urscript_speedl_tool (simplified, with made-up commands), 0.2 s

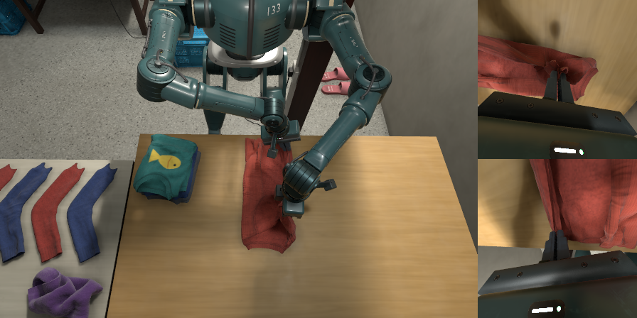R 169 806 433, 34 94 1, -94 34 2, 3. L 149 765 226, 2 100 0, -10 0 -100, 5. Base. Camera 859, 1 90 43, 100 -2 0

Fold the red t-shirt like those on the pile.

right: speedl(in_tool([-0.004, 0.035, -0.012, 0.25, 0.04, 0.03]), a=5)
right: rq_move(248)
left: speedl(in_tool([-0.099, 0.003, 0.007, -0.07, 0.53, 0.30]), a=5)
left: rq_move(245)
set_base([0.000, 0.000, 0.00])
